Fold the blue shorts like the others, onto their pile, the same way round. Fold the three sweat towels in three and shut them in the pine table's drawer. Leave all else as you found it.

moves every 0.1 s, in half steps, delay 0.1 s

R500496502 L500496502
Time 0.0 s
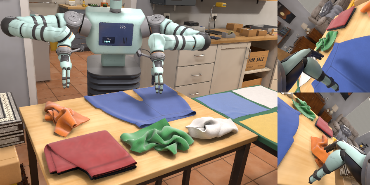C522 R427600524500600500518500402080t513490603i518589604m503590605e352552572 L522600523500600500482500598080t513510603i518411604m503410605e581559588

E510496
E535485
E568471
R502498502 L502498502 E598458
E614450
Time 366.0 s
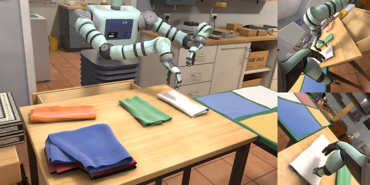C522 R546608558500600499557500418052t513507604i518572605m504572605e462580596 L574592603494599491551511585062t513498605i518423606m504423605e585580692

R497504498t500499500
R499512495t500498500i500502500m500502500
R497518494500502500500
R497522494t500498500
R496526495500502500500t500498500i500502500m500502500
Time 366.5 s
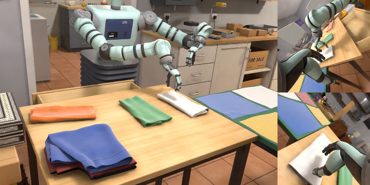C522 R546612557500600500557500418055t513506604i518574605m504574605e462581596 L574592603494599491551511586062t513498605i518423606m504423605e584580692

R497524498t500498500
R497526498t500498500
R496526500
R497524501
R496520502
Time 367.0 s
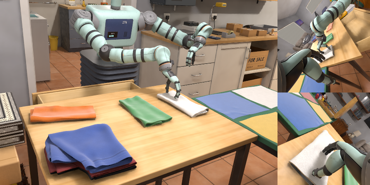C522 R546620556500600500556500417059t513503604i518575605m504575605e462583598 L574592603494599491551511586062t513498605i518423606m504423605e585580692

R496514502
R497510501
hold
hold
Ri500500501m500500501
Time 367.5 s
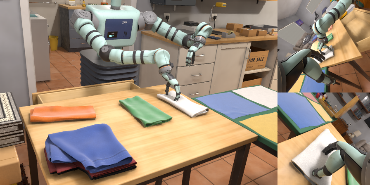C522 R546623556500600499556499417060t512503604i518575605m504575605e462583598 L574592603494599491551511586062t513498605i518423606m504423605e584580692

hold
Rt500502501i500499501
Rt500506500i500496500m500499500
Rt501511500i500493500m500497500
Rt501516499i500490499m500495499
Rt501519498i500487499m500493499
Rt501514499m500493500
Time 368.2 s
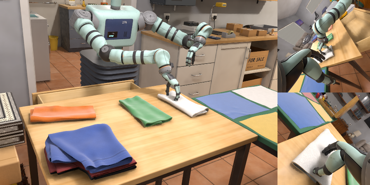C522 R546623556500600499556499417049t513510604i518571606m504573605e462583598 L574592603494599491551511586062t513498605i518423606m504423605e584580692

Rt500507499m500495500
R496502502t500499500i500498500m500498501
Rt500493501i500503500m500501501
Rt500489501i500506500m500503501
Rt500488501i500506500
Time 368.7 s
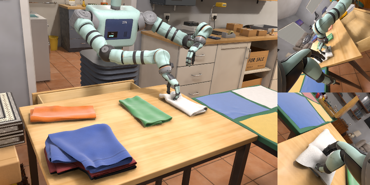C522 R546623556500600499556499417035t513519604i517565605m504567605e462583598 L574592603494599491551511586062t513498605i518423606m504423605e584580692

Rt500489500i500506500m500504500
Rt500491500i500505500
Rt500492500
Rt500496501i501501501m500500501
Rt500500501m500501501
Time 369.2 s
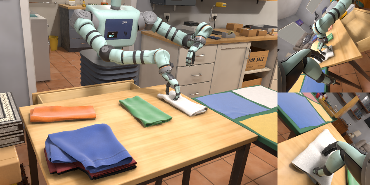C522 R546623556500600499556499417051t513506604i518570605m504570605e462583598 L574592603494599491551511586062t513498605i518423606m504423605e584580692

Rt500509500i500496500m500499500
Rt501516498i500492499m500496499
Rt501523496i500487498m500494499
Rt501520496i500488498m500493499
Rt501511498i500492499m500495500
Rt500501500i500497500m500498500
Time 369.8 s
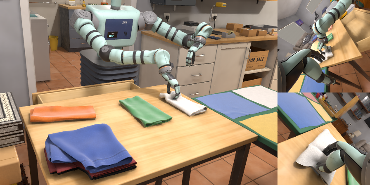C522 R546623556500600499556499417026t513524602i518561604m504565604e462583598 L574592603494599491551511586062t513498605i518423606m504423605e584580692

Rt500493502i500502501m500501501
Rt499488502i500505501m500502501
Rt499488502i500506501m500502501
Rt499488501i500506500m500503501
Rt500490500i500506500
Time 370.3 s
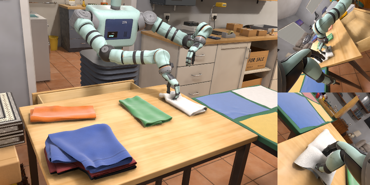C522 R546623556500600499556499417033t513518604i518563605m504565605e462583598 L574592603494599491551511586062t513498605i518423606m504423605e584580692

Rt500492500i500505500
Rt500496501i500502501m499500501
Rt500504500i500499500
Rt501511499i500494500m500498500
Rt501517498i500491499m500496499
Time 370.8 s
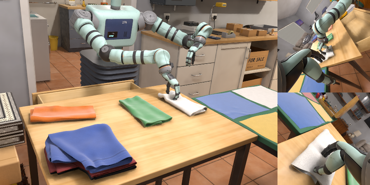C522 R546623556500600499556499417041t512512605i518565605m503566605e462583598 L574592603494599491551511586062t513498605i518423606m504423605e584580692

Rt502520496i500488498m500494498
Rt501516497i500489498m500493499
Rt501509498
Rt500505499i500495499
Rt500504499m500496500
Rt500503500i500497500
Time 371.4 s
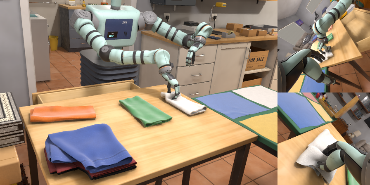C522 R546623556500600499556499417020t513525603i518556605m503560605e462583598 L574592603494599491551511586062t513498605i518423606m504423605e584580692

Rt500504499i500496500
Rt501510497i500492498m500494499
Rt501514496i500490498m500493499
Rt501517494i499488496m500492498
hold
Rt502517494i499489496m500493498
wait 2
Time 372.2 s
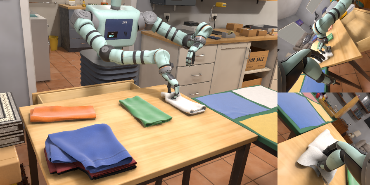C522 R546623556500600499556499417013t512528603i517553604m503555604e462584598 L574592603494599491551511586062t513498605i518423606m504423605e584580692

Ri500489497
Rt502517494m501494499
hold
Ri500489497
Rt502518493i500488496m500493498
hold
Ri499488496
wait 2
R490494513 L498502492501504498500
R483486525 L499506483501508498500
R477484535t503518493 L499510474502512497500
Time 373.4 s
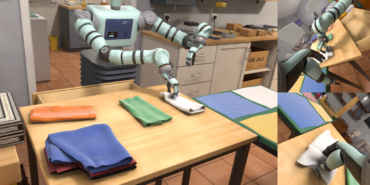C522 R546622558500600499556499417010t512529603i518551604m503553604e461584598 L574593601494599491553510584062t513498605i518423606m504423605e584580691

R470482543m500494498e475528499 L500512468502516497500
R466486550t503519493i499488496e469522493 L498514464500516496500
R466492554e466514487 L493514461500514496500
R465496556m500494498e469512486 L489514459500512496500
R466498554e474520496 L487514460499512495500
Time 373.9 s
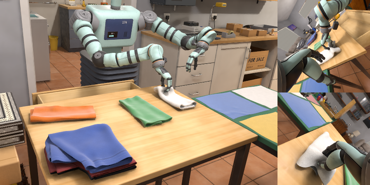C522 R538619570501600499556499417010t512529604i517551605m503552604e452592597 L574598592496600494564507576062t513498605i518423606m504423605e580579679

R468498551e480524507 L484512460499512495500
R470498547i500487496m501493498 L482512464500512496500
R473496542 L475514464499512495500
R475496539t503520492i500487495 L468514465499510495500
R478498533t503521492 L458514466500510493500
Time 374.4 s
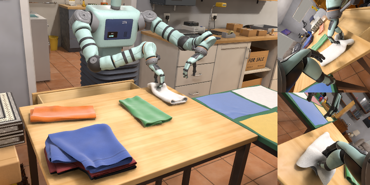C522 R530620582500600499556499417009t512529604i517550605m504551605e446599598 L570602581499600494573505568062t513498605i518423606m504423605e574577667

R480498530 L450514466500510493500
R482498527e492506502 L448514467499510495500
R485498521i499487495m500493497e491500495 L448516469500510496500
R488498516e493496491 L449514472500508496500
R492498514e496494491 L451514473499506497500
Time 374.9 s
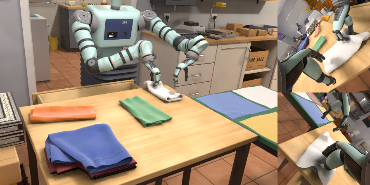C522 R526620589500600499556499417009t512529604i517550605m503551605e443602600 L557607571503600495579501561062t513498605i518423606m504423605e565576657

R493498512e499496495 L455512478498504499500
R495498509 L457510482500504500500
R497498505 L466510487500504500500
L476506493
L488500497
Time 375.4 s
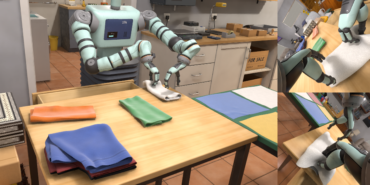C522 R525620591500600500556500417009t512529604i517550605m503551605e442602600 L546611565504600495582500558062t513498605i518423606m504423605e558576651

hold
L498496503
hold
L496498502500502500500
L494502499t500497500i499502500m500501500
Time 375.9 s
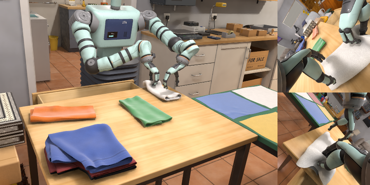C522 R525620591500600500556500417009t512529604i517550605m503551605e442602600 L546612565504600494582500557062t513498605i518423606m504423605e557576650

L491506495502502501500t500499500m500502500
L491514492t500498500
L489520491502504501500t500492500i500506500m500504500
L490524494503504502500t500501500i501500500m500501500
L495524497t500493500i500504500m500503500
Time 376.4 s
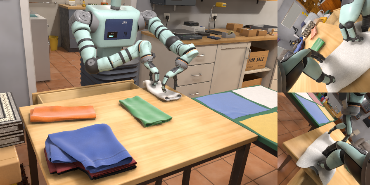C522 R525620591500600500556500417009t512529604i517550605m503551605e442602600 L543616562502600496584500555054t513493605i517428606m504426605e553575647

L497526501501502498500t500502500i500498500m500499500
R498498503 L498524503
L498518503500500500500m500499500
L498512503
hold
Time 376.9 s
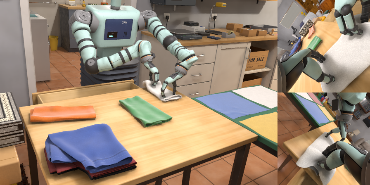C522 R525620592500600500556500417009t512529604i517550605m503551605e442602600 L543623561502600497584500554054t513494605i518427606m504427605e549574644

L499506506t500502499
hold
Lt500503499m500499500
Lt499500500i500500499m500501500
Lt500495500i500502500
Lt501490500i500505500m500503500
Lt501484499i500509500m500505500
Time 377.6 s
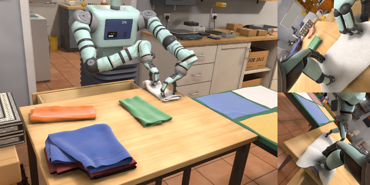C522 R524620592500600500556500417009t512529604i517550605m503551605e442602600 L543623562502600497584500554054t513494604i517428605m503427605e548574644

Lt501481498i500512499m500507499
Lt501481497i500513499m500508499
Lt501488498m500507500
L500502504t500496500i500506500
Lm500503501
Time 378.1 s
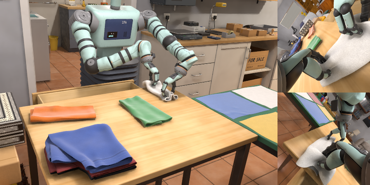C522 R524620591500600500556500417009t512529604i517550605m503551605e442602600 L543623562502600497584500554026t513475602i517437605m503436604e548574644

Lt500502501i500503500
Lt499507501i500499500m500499500
Lt499510501i500498500m500498500
Lt499510501i500497500
Lt499509501m500498501
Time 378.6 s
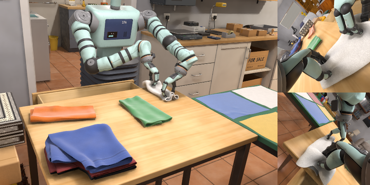C522 R524620592500600500556500417009t512529604i517550605m503551605e442602600 L543623561502600497584500554031t513481604i518437605m503437604e548573644

Lt500505501i500500501m500500501
Lt500502501m500499501
Lt501495500i500503500m500501500
Lt501490499i500505499m500502500
Lt501488498i500507498m500503499
Lt501486497i500509498m500504499
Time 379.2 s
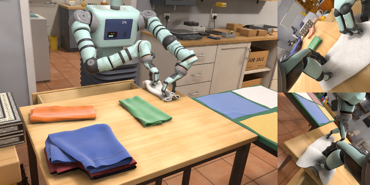C522 R524620592500600500556500417009t512529604i517550605m503551605e442602600 L543623561502600497584500554032t513482604i518438605m503437605e548573644

Lt501486496i500510498m500505499
Lt501487496i500510498
Lt501487497i500511498m500505500
Lt501487496i499511497
Lt501487496i499512497m500505499
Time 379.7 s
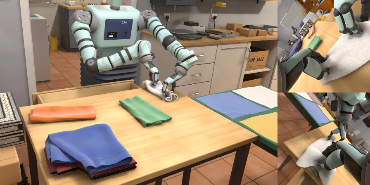C522 R524620591500600500556500417009t512529604i517550605m503551605e442602600 L543623561502600497584500554015t513471602i518443604m504442604e548573644

L499502506t502487496i499513497m500506499
hold
Lt502487495
Lt502486495i500513496m500506499
Lt502485495
Lm500506498
Lt502485494i500514496m500506498
Lm500507498
Lt502485494
L499502506t502484494i499514495
Lm500507498
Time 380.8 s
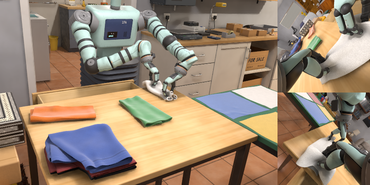C522 R524620591500600500556500417009t512529604i517550605m503551605e442602600 L543623561502600497584500554010t513469603i518446605m503446605e548574644

Li499514495
hold
hold
R499490502 L500494507t503483493
R496484502 L499486509
R495478504 L497476510
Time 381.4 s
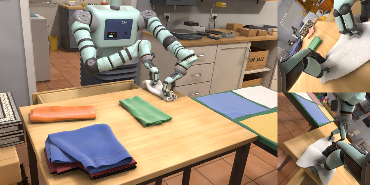C522 R524619591500600500556500417009t512529604i517550605m503551605e442602600 L543622562502600497584500554010t512469603i517447605m503446605e549574644

R496472507 L495466509m500507497
R496470507 L494462510
R494470506 L495462509
R495472504e507488492 L497466510
R497476505e504482486 L496470507
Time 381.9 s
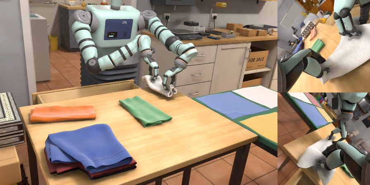C522 R523612592500600500556500417009t512529604i517550605m503551605e444602601 L542614563502600497584500554009t512469603i517447605m503446605e553575647

R495482504e502482485 L496478507
R495486504e501486487 L497482505
R498490503e501490491
L498494503
hold
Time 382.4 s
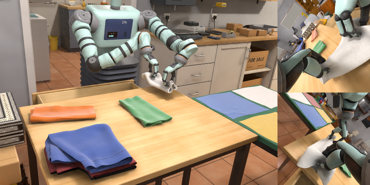C522 R523609593500600500556500417009t512529604i517550605m503551605e445599598 L542610564502600497584500554009t512469603i517447605m503446605e554574647

hold
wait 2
R485496505500494500500 L494494510500494500500
R473494510500488500500 L488492521500486500500
R461494514500480500500 L481490528500478500500
R453494516500474500500 L478488533500474500500
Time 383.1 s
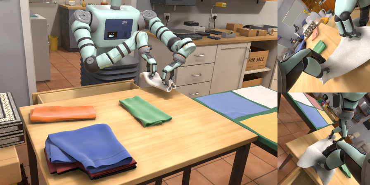C522 R519609594500600500561500421009t512529604i517550605m503551605e442599597 L540609567502600497580500560009t512469603i517447605m503446605e556577650

R451494513500472500500 L476490537500472500500
R450494510502472501500 L474492536500472500500
R451494508502472501500 L472494535502472501500i500514495
R453496509502472501500 L472494535501472503500
R453498509501472503500 L472496535502472501500i499513495
